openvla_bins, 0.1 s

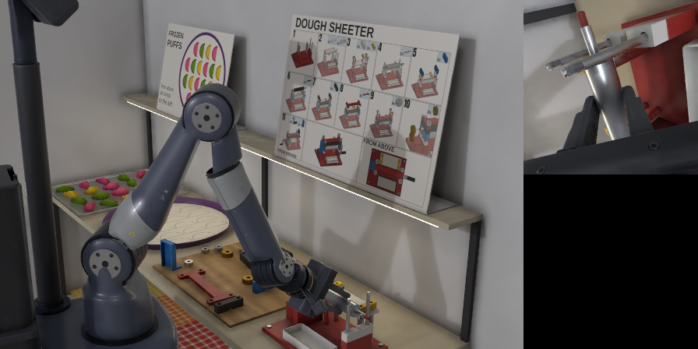R 171 280 1571, 67 41 62, -47 88 -7, 29. Base. Camera 1669, 0 -95 -31

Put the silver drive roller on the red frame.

128 129 129 128 128 128 47 128 128 128
